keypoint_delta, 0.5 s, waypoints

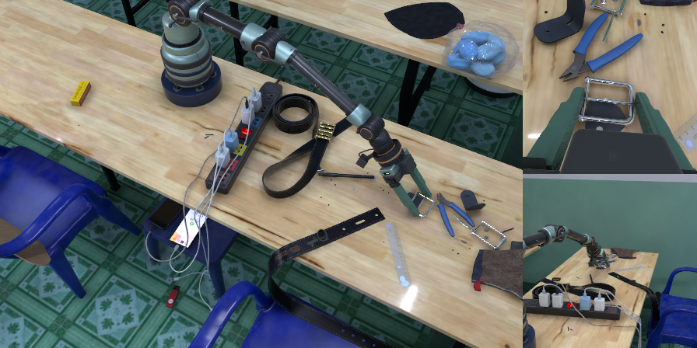R 333 1099 725, 54 74 -41, -57 -4 -82, 57. Camera 1596, -4 80 60, 100 5 0

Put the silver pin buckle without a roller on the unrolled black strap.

R499502500494500492506500508
